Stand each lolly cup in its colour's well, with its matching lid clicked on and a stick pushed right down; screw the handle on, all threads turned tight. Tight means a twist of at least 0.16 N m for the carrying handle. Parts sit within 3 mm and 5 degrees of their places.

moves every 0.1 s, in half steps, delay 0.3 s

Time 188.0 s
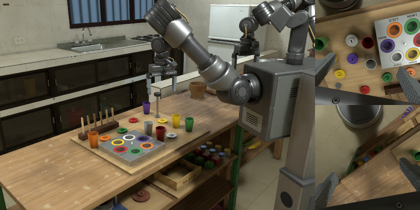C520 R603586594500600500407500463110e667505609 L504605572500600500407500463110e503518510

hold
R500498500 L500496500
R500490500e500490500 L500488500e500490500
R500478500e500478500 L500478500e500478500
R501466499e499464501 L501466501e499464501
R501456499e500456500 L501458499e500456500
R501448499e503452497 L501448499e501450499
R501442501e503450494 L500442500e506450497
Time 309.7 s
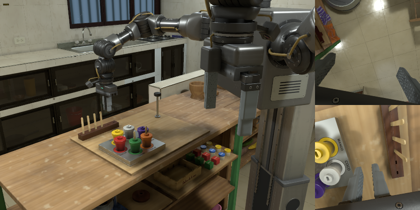C520 R436631586500600499428501569017e483533614 L527551367500600500527500404110e588464359

R481518530
hold
hold
hold
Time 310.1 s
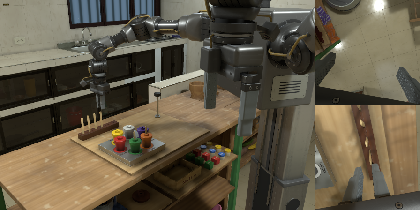C520 R427635600500600500428500569017e481535610 L527551366500600500527500404110e588464359

R500498500
R500500500
R497504497
R496512496
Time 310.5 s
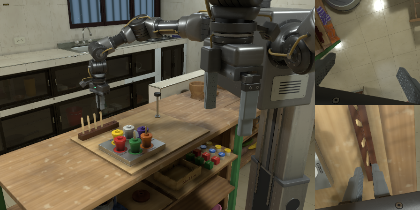C520 R427635601500600500428500569017e480536609 L527551366500600500527500404110e588464359

R496528496
R499544499
R500548500
R500540500500500500483
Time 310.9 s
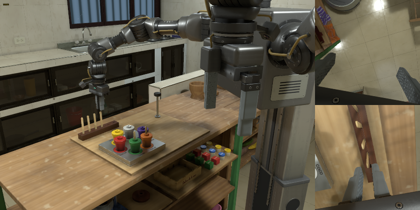C520 R426637600500600500428500569017e480536608 L527551367500600500527500404110e588464359

R500524500
R500510500
hold
hold
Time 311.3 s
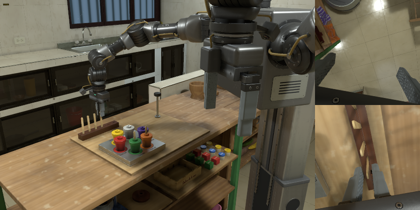C520 R426645600500600500428500569012e478542606 L527551366500600500527500404110e588464359

hold
hold
R500502500
hold
hold
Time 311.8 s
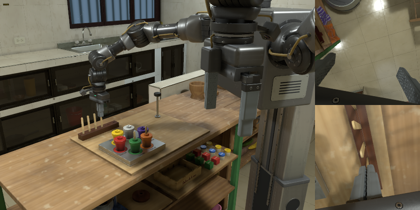C520 R426646600499600500428500569002e478543605 L527551366500600500527500404110e588464359

R500472500
R501442499
R506408489e514436526
R517400475
R530410445
R543434421497500500500
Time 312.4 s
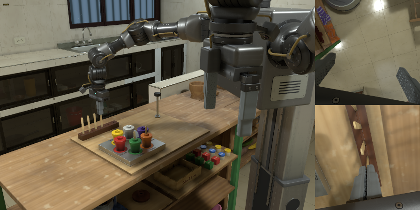C520 R426640600499600500428500569002e479539607 L527551366500600500527500404110e588464359

R550462403
R554482399
R556494394497498500500
R556496394
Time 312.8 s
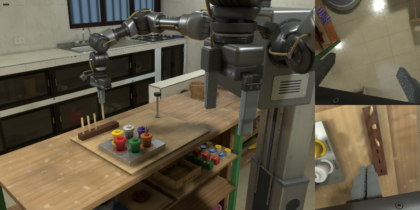C520 R431623590499600500428499569002e482529612 L527551366500600500527500404110e588464359

R556496394e476494467
R556496394
R557496393499498501500
R556500397
